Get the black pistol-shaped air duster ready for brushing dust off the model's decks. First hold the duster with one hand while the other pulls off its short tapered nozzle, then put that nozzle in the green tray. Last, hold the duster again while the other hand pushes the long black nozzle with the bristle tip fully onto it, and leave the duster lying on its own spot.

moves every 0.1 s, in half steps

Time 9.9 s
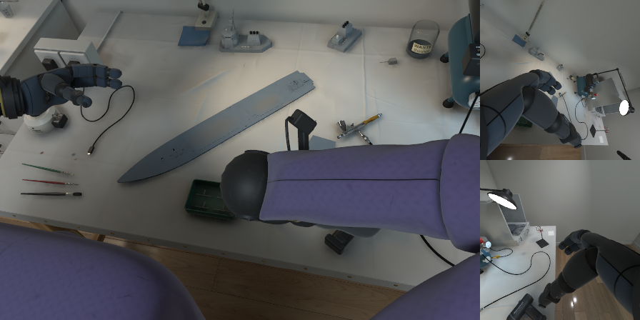C556 R531625314535577553584500445083t517489604i526592607m507592607e545556267 L429615362597516481489456411083t517511604i526408607m507408607e346654314

R498498498t500501500i500499500m500499500 L498498498t500499500i500501500m500501500
R502494504498492496500t500511501i500488500m500488500 L504500498504502502500t500489501i500512500m500512500
R507486514494482490500 L514502499510504506500
R511482520491474486500t500513501i500489500m500489500 L522502501514504509500t500485501i500511500m500511500
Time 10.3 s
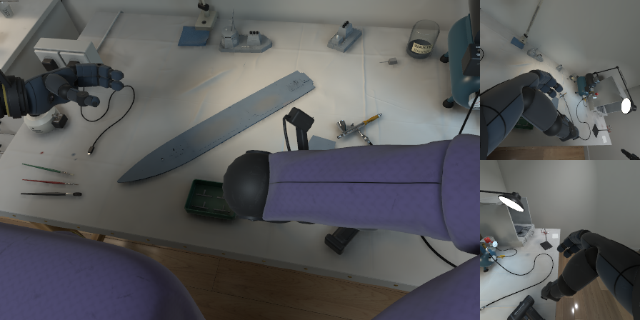C556 R532623316534577554588494453067t517499605i526581607m507581607e545555266 L431616362596520480489460409067t517501605i526419607m507419607e346654315

R513480525491470486500t500506500i500496500m500496500 L524502501516506509500t500488500i500511500m500511500
R515478527491468484500t500505500i500495500m500495500 L524502501516506509500t500494501i500503500m500502500
R515478527491468484500t500502500i500499500m500499500 L524502501516506509500t501482498i500513498m500507499
R515478525491468484500t500513500i500492500m500496500 L524502501518506511500t500496500i500503500m500502500
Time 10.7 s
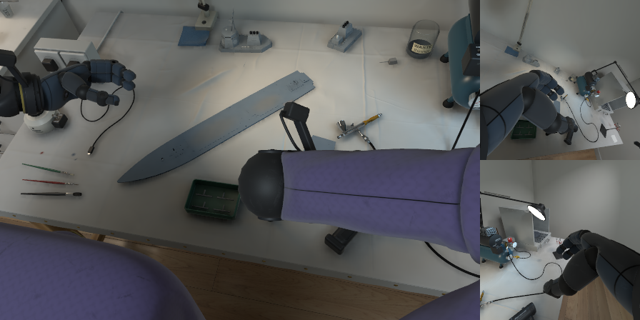C556 R535619322530578556595480476056t517505606i526577607m507577607e545553262 L437617363593529478487471405042t517486606i526428606m507428606e349652317

R515478525491468484500t500501500i500499500m500499500 L526504501518506511500t501483497i500514498m500507499
R515478523491470484500t501513499i500490499m500494499 L526504499516506511500t499506500i500501500m500501500
R515478521491470484500t500496500i500500499m500500499e511500466 L524502501516506509500
R515476517491468486500t500495500i500501500m500501500e514506458 L524502501518506509500
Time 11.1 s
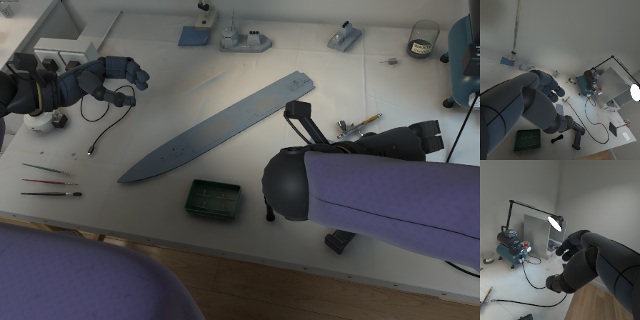C556 R539615328526579556595468501045t517511606i526573606m507573606e547552255 L443619364590539478484482403042t516488605i526431606m507431606e352650320

R515476515489468484500e512504456 L526504499518506511500
R514478513491468484500 L526502499518506511500
R512478510491468484500 L524504501516506511500
R510478504491470484500 L524502501516506509500
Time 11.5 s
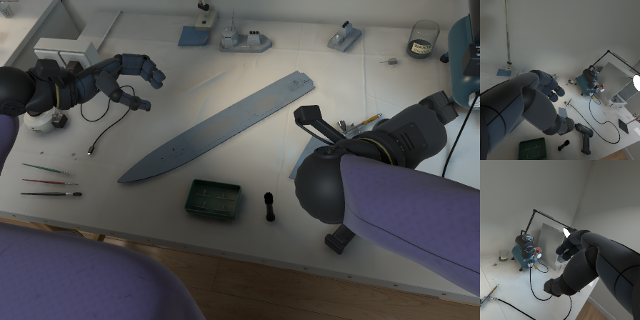C556 R542611330523580556588458523053t517506606i526575607m507575607e549554244 L448620364585548479481491402044t516490605i526430606m507430606e355647323

R508480500491470484500 L524502501518506509500
R506482498491468484500 L524504501518506511500
R504484496491468484500 L524504501516506511500
R500486494491468486500 L524502501516506509500
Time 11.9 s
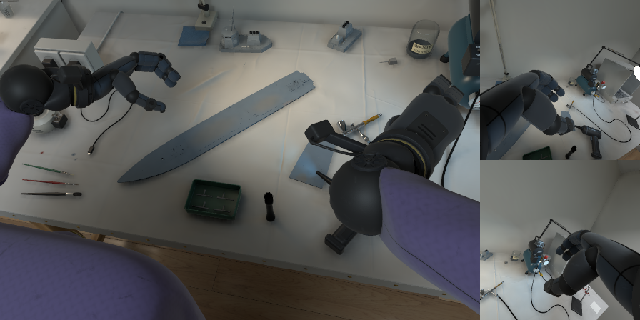C556 R544607330520581555572450549053t517506606i526575607m507575607e550555233 L455622365580558482476503403045t516490605i526430606m507430606e358645325

R498488494491468486500 L526504499518508509500e509480516
R496492494491470484500 L524504499518506511500e501472522
R496494494491470484500 L522504501516506511500e503472522
R496496494491468484500e501514468 L524504501516506511500e511480514
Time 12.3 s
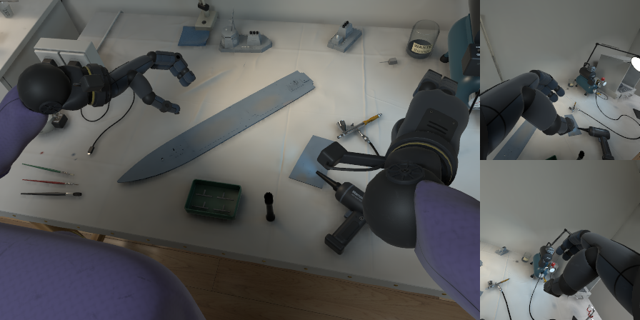C556 R544606330517583553551447568053t517506606i526575607m507575607e548553226 L460624365574566486471513405045t516490605i526430606m507430606e359640329

R494498494493468484500e511534466 L526502499518506509500
R494502494493468486500e513534472 L526502499518506509500
R496506496493468486500e511530480 L524504501516506511500
R494508498493468484500e509526486 L524504501516506511500
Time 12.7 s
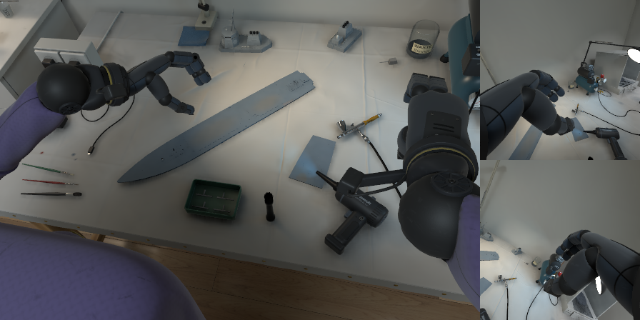C556 R543608329514585551527447580053t517506606i526575607m507575607e550560219 L466625366568573491465522409045t516490605i526430606m507430606e364637331

R494512500493468484500e508524490 L524504501516506509500
R496516498495468486500e506520494 L524504499518506509500
R496520496495466486500e506518496 L524502499518506511500
R492526494495466486500e508518500 L524504499516506511500
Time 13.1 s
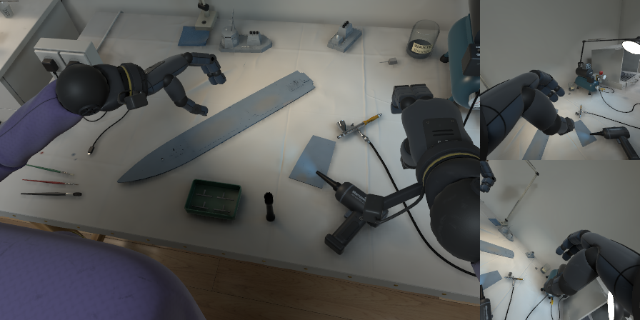C556 R543612329511586551499449586053t517506606i526575607m507575607e551564217 L472627367562579498459530414045t516490605i526430606m507430606e368634333

R492530494495468486500e508514506 L524504501516508509500
R490538492495468486500e508510510 L524504501518508509500
R488544490497466486500e508510512 L524504499518506511500
R487552485497466486500 L524502499518506511500
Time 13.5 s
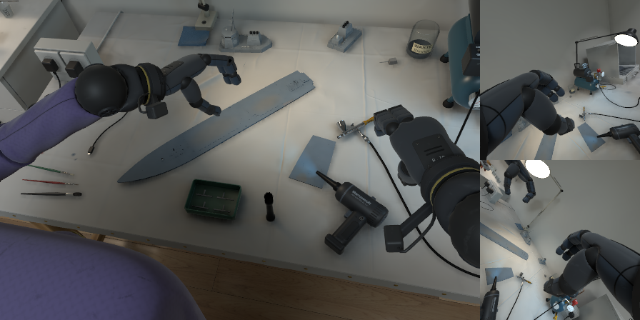C556 R541622328508586550472454584053t517506606i526575607m507575607e553567218 L478628367555583505451537421045t516490605i526430606m507430606e373631333

R483560483497466486500 L524504499516506509500
R483564483496466488500e511510526 L524502501516506509500
R483564483498466488500e511506534 L524504499518506511500
R483566483499466486500e511510536 L524504499516506509500
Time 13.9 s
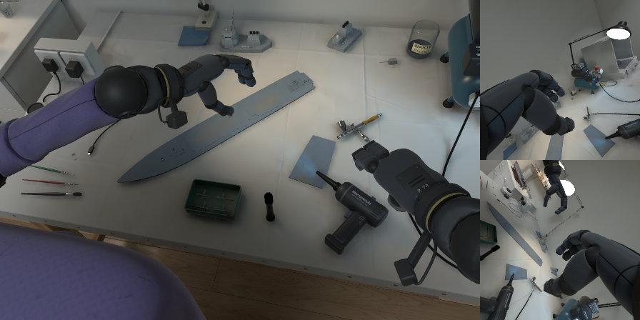C556 R538637325504587550447460575053t517506606i526575607m507575607e555569223 L484630368549586513445543429045t516490605i526430606m507430606e378627334

R483570481497466486500 L522504499516506509500
R483572483496466488500 L518504499514504509500
R485574485498468488500e514530545 L516502499512504506500e516478505
R488570492498478492500e512534541 L514502501510504506500e512474506
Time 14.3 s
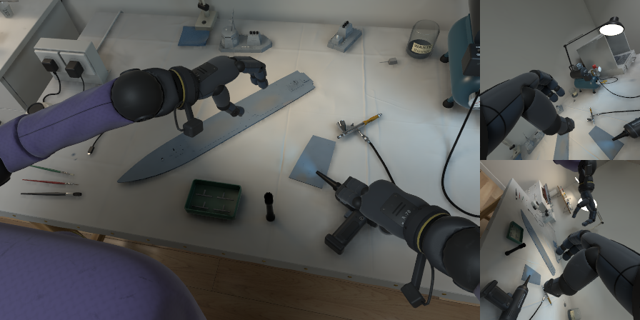C556 R535654322500587548427467560053t517506606i526575607m507575607e558574231 L489631368545587520439546435045t516490605i526430606m507430606e382624334

R492560498498490496500e511542528 L514500501510504506500e512476504
R496540500e507534514 L510500498508504504500e510484502
R498514498 Le504492500
hold
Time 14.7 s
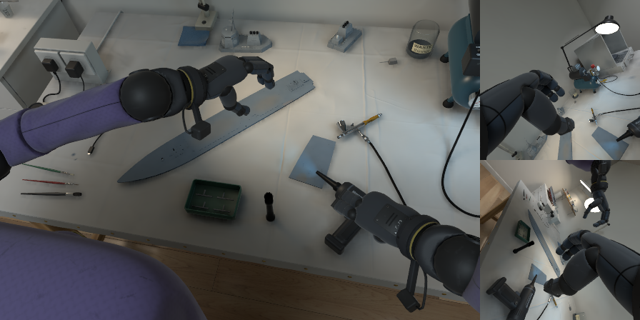C556 R535661323500588548425468558053t517506606i526575607m507575607e559581235 L491632369543588523437547438045t516490605i526430606m507430606e384621335

hold
L496498498
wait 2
R496494496 L496496496
R494494496 L494494496
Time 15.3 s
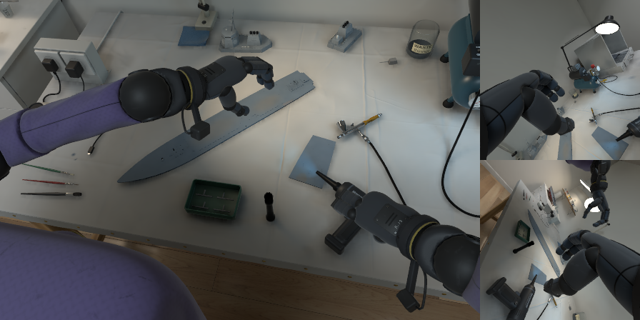C556 R535661322500588548426468559053t517506606i526575607m507575607e559581235 L491632368543588523437547438045t516490605i526430606m507430606e383621335

hold
R496496496
hold
L498498498
R498502498e500508502 L498504498e508520494
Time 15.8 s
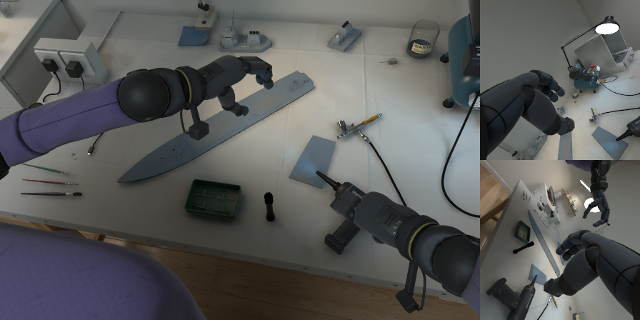C556 R534661322500588548426468559053t517506606i526575607m507575607e559580235 L490631368543588523437547438045t516490605i526430606m507430606e383621335

R498518498e502524502 L498518498e515554485
R498534498e502540502 L498534498e517576481
R498546498e504552502 L498546498e517584479
R498548498e504552502 L498548500e515578481
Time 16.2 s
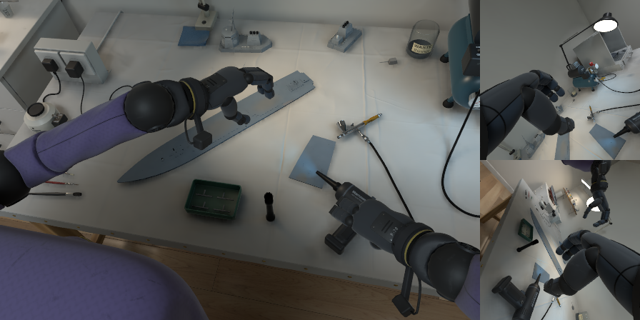C556 R534667322500588548426468559053t517506606i526575607m507575607e560588235 L490638368543588522437547438045t516490605i526430606m507430606e386636331

R498538498e502544502 L498540498e513566486
R496534498e502540502 L496534498e512560490
R496536498e502542502 L496536498e512562488
R498536498e502540502 L498534498e514560489
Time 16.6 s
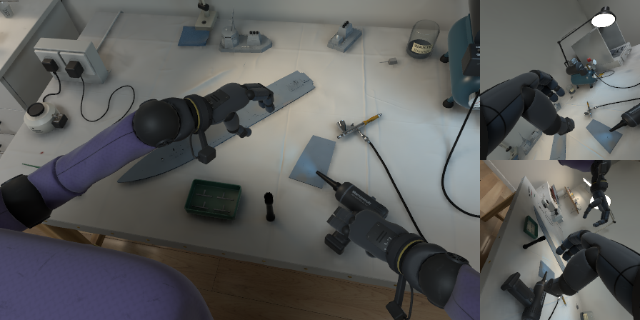C556 R534677323500588548426468559053t517506606i526575607m507575607e560598235 L490648369543588522437546438045t516490605i526430606m507430606e389650328

R498530496e500534502 L498530498e516560489
R498520496e498524502 L498520496e520556491
R496506496 Le516534489
L496496498
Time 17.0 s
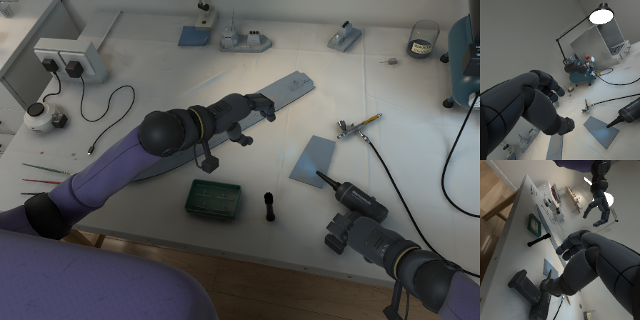C556 R534683323500588548426468559053t517506606i526575607m507575607e560603235 L490654368542588522437546438045t516490605i526430606m507430606e392661326

hold
L496502498
hold
hold
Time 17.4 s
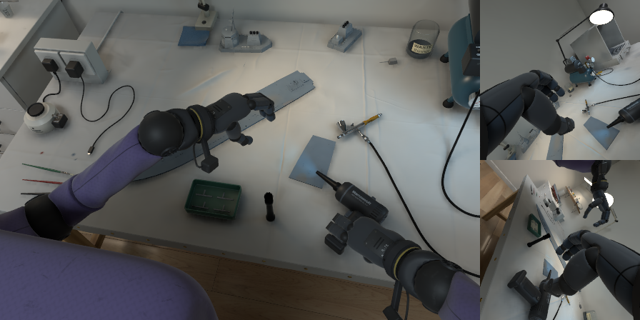C556 R534683322500588548425468559053t517506606i526575607m507575607e560603235 L490654368543588522437546438045t516490605i526430606m507430606e392661326

R498498498
R498498502
R500500506
R502502510
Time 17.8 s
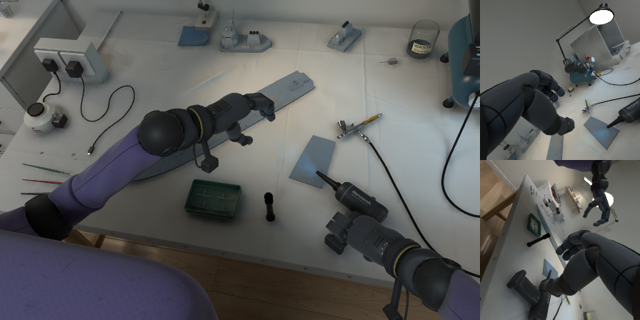C556 R534683323500588548425468559053t517506606i526575607m507575607e560604235 L490654368542588522437546438045t516490605i526430606m507430606e392661326

R502502512500498498500e503508516
R501504514e503504520
R501504514500500500500e503508520
R501504514e501508520
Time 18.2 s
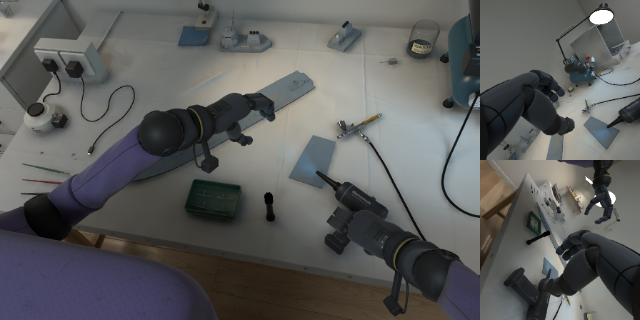C556 R535685326500588548425469558053t517506606i526575607m507575607e561605239 L490654368542588522437546438045t516490605i526430606m507430606e392661325

R500502512
R500502510
R500498506 L498494498502500498500
hold
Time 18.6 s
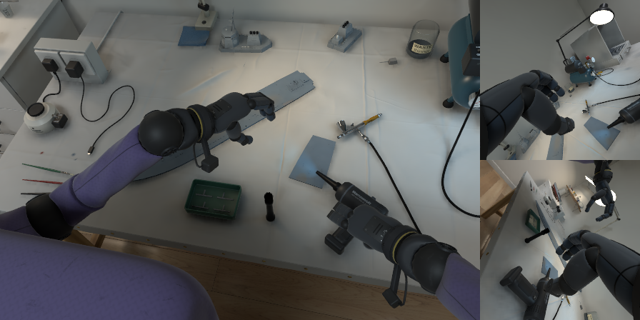C556 R536686330500588548425469558053t517506606i526575607m507575607e561606241 L490654368543587523437547438045t516490605i526430606m507430606e393662326

hold
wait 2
R498496496
R500496496502502500500
R504496494
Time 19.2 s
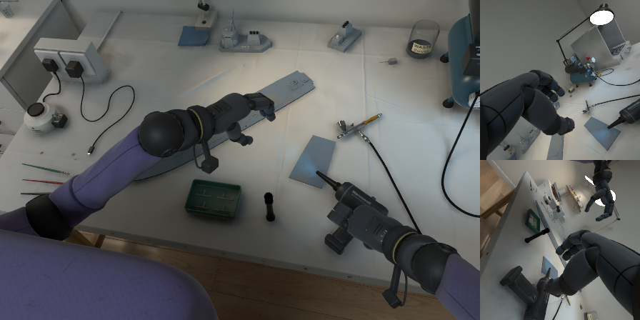C556 R536686330500588548425468559053t517506606i526575607m507575607e561607241 L490654368543587523437547438045t516490605i526430606m507430606e392662326

R506496492500502500500
R508498492500504500500
R510498492
R510498490500504500500
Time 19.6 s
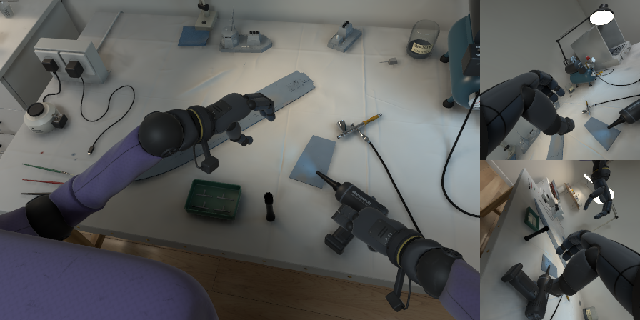C556 R538687328501588548427468560053t517506606i526575607m507575607e561607239 L490654368543587523437547438045t516490605i526430606m507430606e392662326

R512498488500504500500
R513500486500504500500
R513502486502506502500
R513502486502506502500e501514484
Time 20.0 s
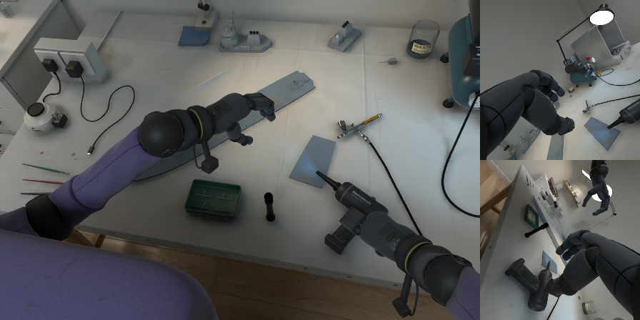C556 R542687326502587549429467563053t517506606i526575607m507575607e561608237 L490654368543587523437547438045t516490605i526430606m507430606e392662326

R513504486500506502500e501514486
R513504486500506502500e499512486
R511508486502506502500e499516486
R508506488502504502500e499516486
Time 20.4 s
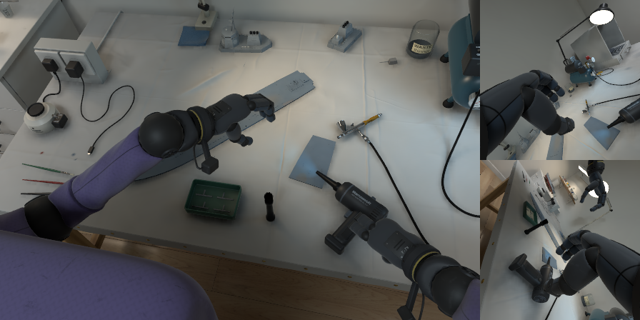C556 R545689324503587549433465565053t517506606i526575607m507575607e561610234 L490654368543587523437547438045t516490605i526430606m507430606e392662326

R504506488502504502500e498514488
R502510488502504504500e498518490
R500512490502504504500e500520492 Le502500498
R498512492502504504500e500520494 Le504498498
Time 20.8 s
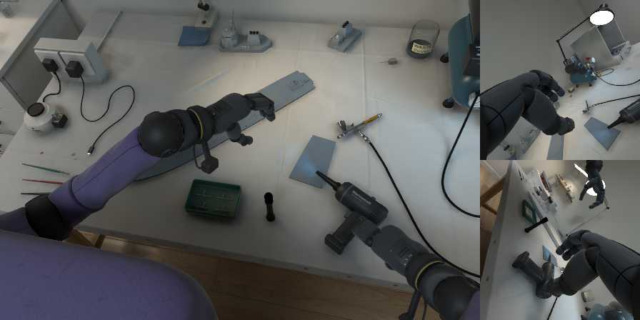C556 R546692322502587550436462567053t517506606i526575607m507575607e561614231 L490654368543587523437547438045t516490605i526430606m507430606e392661326

R496512492502502504500e500522496
R492512494502500506500e500520500
R490512498e500522502
R488514500500500504500e500524504
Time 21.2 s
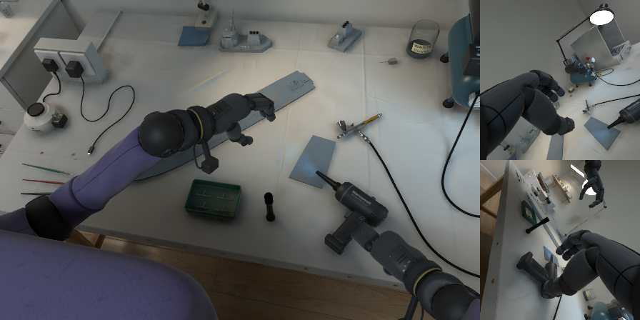C556 R545696322499586551438460567053t517506606i526575607m507575607e561618231 L490654368543587523437547438045t516490605i526430606m507430606e392662325

R488512502502500504500e500522506
R486514499502498504500
R484512503502498504500
R484510505500496504500
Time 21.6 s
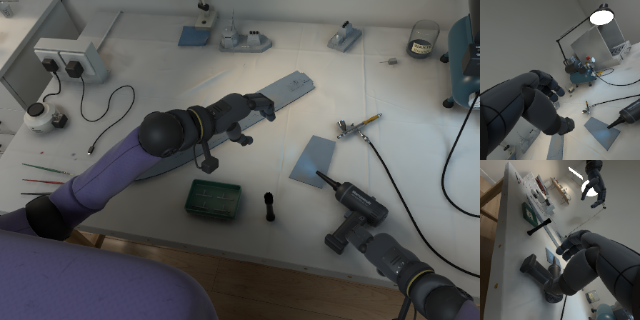C556 R543699323495585552438457566053t517506606i526575607m507575607e561622232 L490654368543587523437547438045t516490605i526430606m507430606e392662325

R482508505500496502500e502516512
R484508505502496502500e503512518
R484506507502494502500e501510518
R484508507500494500500e503508522
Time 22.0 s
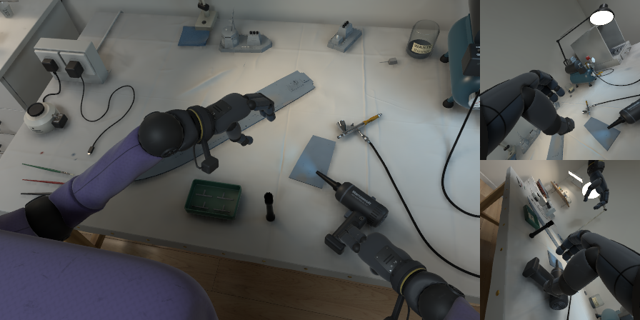C556 R539701324492585552437455563053t517506606i526575607m507575607e561624235 L490654368543587523437547438045t516490605i526430606m507430606e392661325

R486506507500494498500e501504518
R488504508500494498500e501506518
R490504506500494500500e501504518
R492500506500494498500e501500518
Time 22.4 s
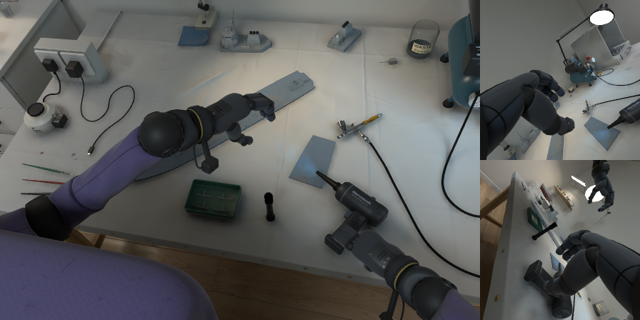C556 R537703326490585551434456561053t517506606i526575607m507575607e561625238 L490654368543587523437547438045t516490605i526430606m507430606e392662325

R494500506e501498518
R496500504500496498500e501498518
R496498504500494496500e501496518
R498496504e501494516
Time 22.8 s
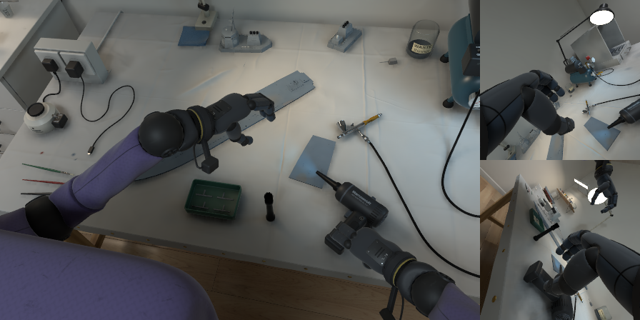C556 R537704328490585551431457558053t517506606i526575607m507575607e561624241 L490654368543587523437547438045t516490605i526430606m507430606e392661325

R498496504500496496500e501494516
R498498502e501494516
R500496502500498498500
R502496500500498496500
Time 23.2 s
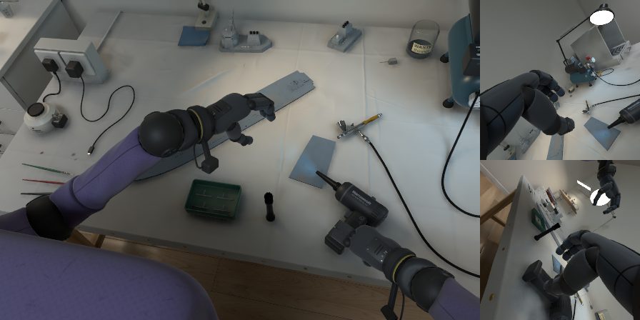C556 R537703329490586551429459556053t517506606i526575607m507575607e561623244 L490654368543587523437547438045t516490605i526430606m507430606e393662326

R500496500
R500496500500498498500
hold
hold
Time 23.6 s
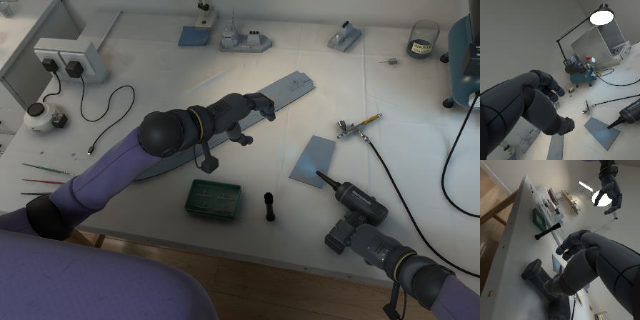C556 R537703329491586551427460555053t517506606i526575607m507575607e562623244 L490654368543587523437547438045t516490605i526430606m507430606e393662326

hold
hold
R503516518500498498500 L500522508e488492510
R507536536e494524560 L501546516e477488519
R504544540e492536558 L499554522498500500500e479488519
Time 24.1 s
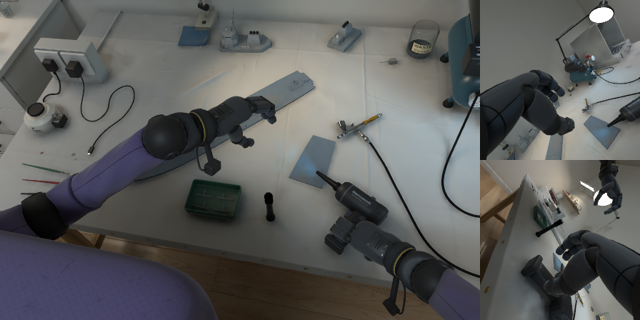C556 R538707333491586551426460555053t517506606i526575607m507575607e561625250 L491659370543587523437547438045t516490605i526430606m507430606e390661327

R501544530 L501550518e485490515
R497536524 L501538514e489488514
R495528518 L500532512e491488514
R495522514 L498524510e496488512
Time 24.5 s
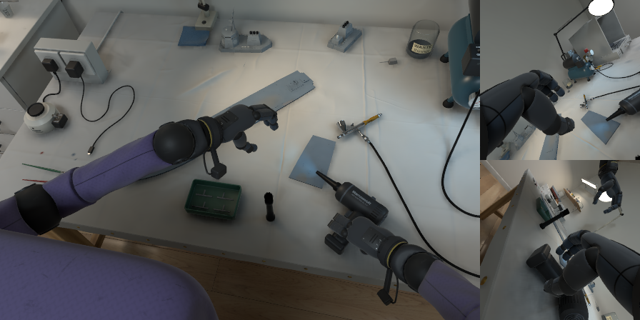C556 R538716339491586551426460555053t517506606i526575607m507575607e559631259 L492669374543587523437547438045t516490605i526430606m507430606e387658331

R496518510 L498518506e498492506
L498508502e502494504
R498500500
hold
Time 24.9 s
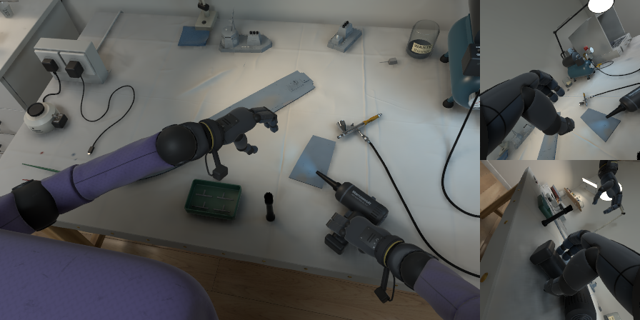C556 R538719341491586551426460555053t517506606i526575607m507575607e558633261 L491672375543587522437547438045t516490605i526430606m507430606e386658332

hold
Rt500505500i500495500m500495500
hold
Rt500505500i500495500m500495500
Rt500504500i500498500m500495500
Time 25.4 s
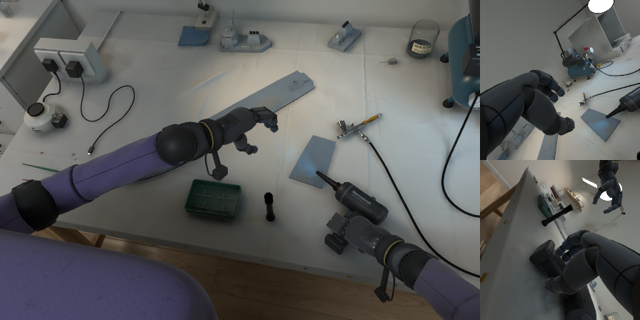C556 R538719341491586551426460555044t517510606i526570607m507570607e558633261 L491672375543587522437547438045t516490605i526430606m507430606e386658332

Rt500504500i500501500m500495500
Rt500504500i500501500m500499500
Rt500506499i500494499m500497499
Rt501520496i500484496m500491498
Rt503533490i500474492m500485497
Rt503536487i500473490m500485496
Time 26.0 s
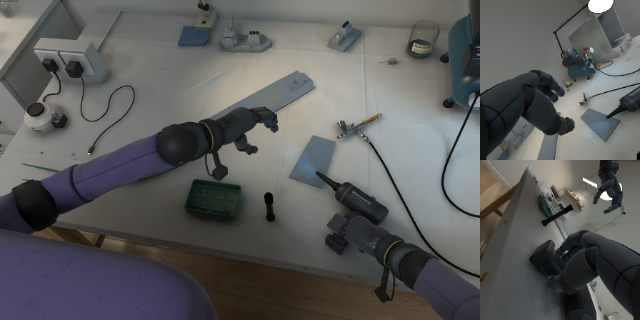C556 R538719341492586550426461555037t517514605i526567606m507567606e558633261 L491672375543587522437547438045t516490605i526430606m507430606e386658332

Rt504538486i500472490m500484496
Rm500484496
hold
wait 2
R502490502494500508500
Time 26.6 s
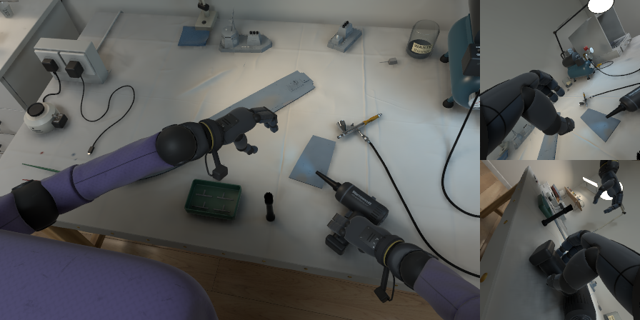C556 R538719341492586550426461555036t517515606i526567607m507567607e558633261 L491672375543587522437547438045t516490605i526430606m507430606e386658332

R504480504487500516500
R506472508481498521500
R510470510477498525500
R510470510475500525500
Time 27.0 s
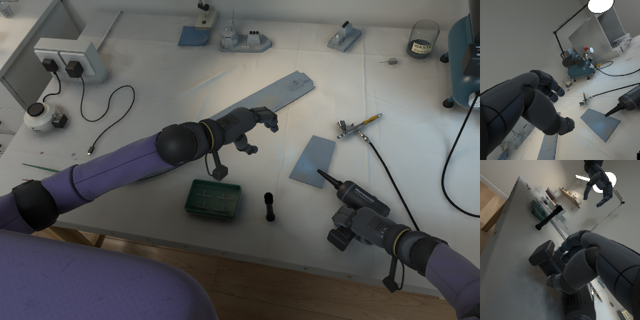C556 R540715342479590538432458560036t517515606i526566607m507566607e557630267 L492672375543587522437547438045t516490605i526430606m507430606e386658332

R512470510475500525500
R512470512475500525500
R513472515475500525500
R515472515475502525500
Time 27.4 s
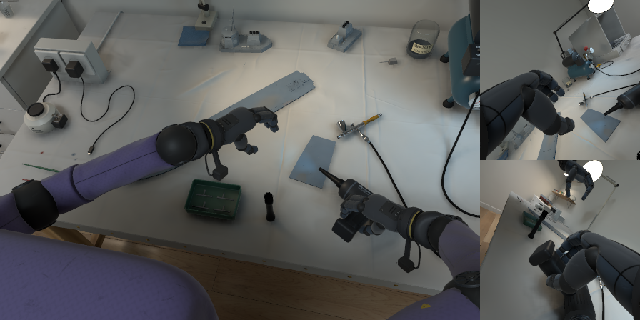C556 R542710344464590523439459567036t517515606i526566607m507566607e554629275 L492672375543587522437547438045t516490605i526430606m507430606e386658332

R515472515475502525500
R515470515475500525500
R513466517475500525500
R509460514477500523500
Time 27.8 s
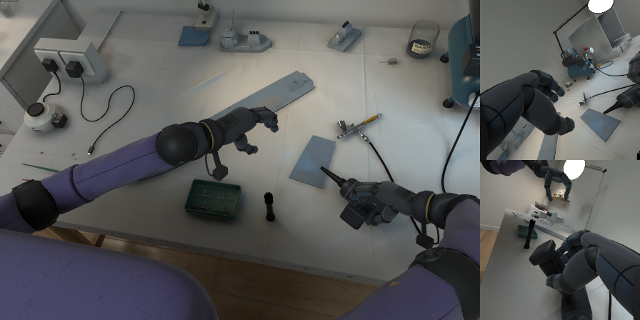C556 R546703348445583503447462576036t518514606i526566606m507566607e547635284 L492672375543588522437547438045t516490605i526430606m507430606e386658332

R503454514481502521500
R492452512483502517500
R476454507487500514500
R466454505492500510500
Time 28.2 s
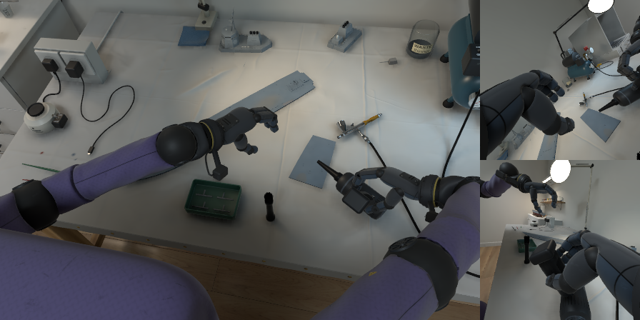C556 R545696350434575494453465581036t518514606i526566606m507566606e544637289 L492672375543587522437547438045t516490605i526430606m507430606e386658332

R460454504492500510500
R448450506492500510500
R436446508492500510500
R430442507492500508500
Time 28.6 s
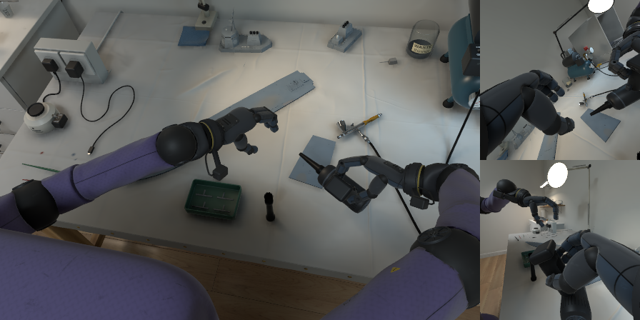C556 R535686352428569488455467583036t518514606i526566606m507566606e548624286 L492672375543587522437547438045t516490605i526430606m507430606e386658332

R432446507492500508500
R440452508494500508500e498460504
R448460506496500506500e496470510
R458466504496500504500e498480504
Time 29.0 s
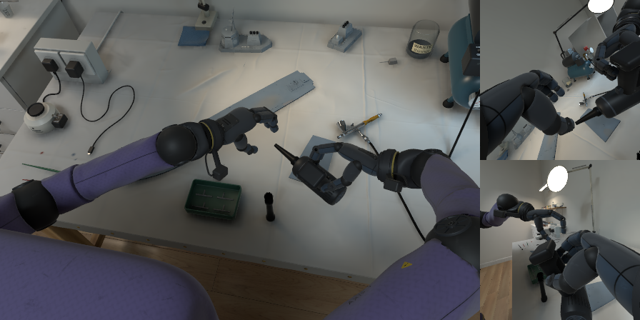C556 R520675354424563484457470585036t518514606i526566606m507566606e549614286 L492672375543588522437547438045t516490605i526430606m507430606e386658332

R468472501496500504500
R482482499
hold
hold
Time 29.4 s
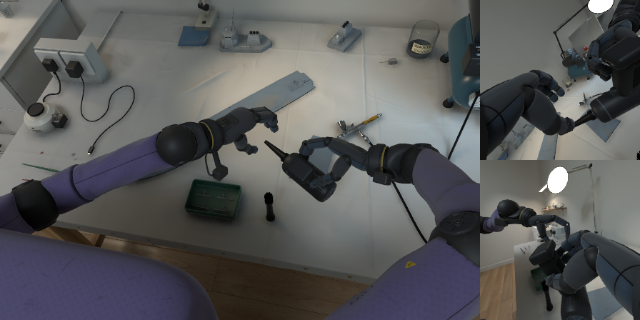C556 R516672355423562483457471586036t518514606i526566606m507566606e550612285 L492672375543587522437547438045t516490605i526430606m507430606e386658332

L506524502502500502500t501495500i500505500m500505500e508490504
L514552507504502504500e514482507
L518558509t500495500i500505500m500505500e520478505
Rt502539485m500486496 L518552509502502500500t500496500i500505500m500505500e526478501
